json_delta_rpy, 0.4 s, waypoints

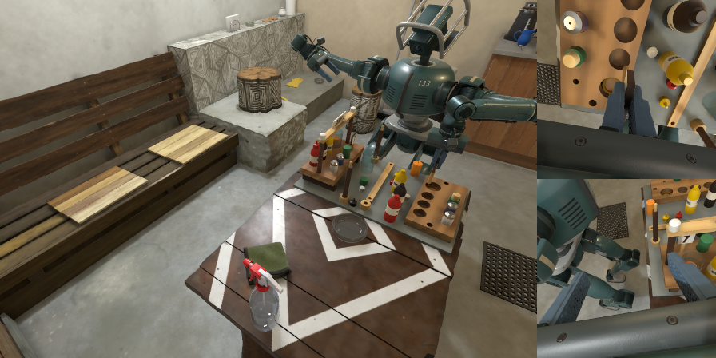R 325 -257 340, -25 79 -56, 95 30 0, 92. L 437 289 188, 0 0 -100, 17 -99 0, 7. Base. Camera 1406 485 784, -52 -58 -63, -73 68 -3

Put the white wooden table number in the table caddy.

{"right": {"position": {"x": 0.0, "y": 0.0, "z": -0.1}}, "left": {"position": {"x": -65.6, "y": 63.8, "z": -25.1}, "rotation": {"roll": 0.5, "pitch": 0.7, "yaw": 0.1}, "grip": 0.04}, "base": {"forward": 0.0, "left": 0.2, "turn_left": 0.0}}
